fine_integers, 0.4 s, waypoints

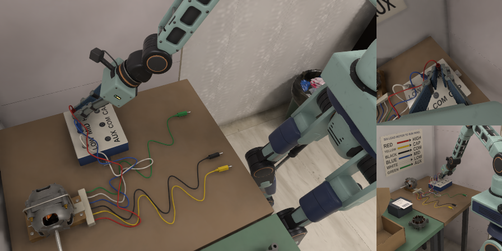R 729 -179 67, 70 -13 -71, -18 -98 0, 12. Base. Camera 641 377 705, -22 -57 -79, -96 25 10
72885,-17914,6683,28307,-2558,11715,1222,0,0,0

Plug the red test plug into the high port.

72823,-17903,6930,28299,-2579,11797,2929,-5,2,0
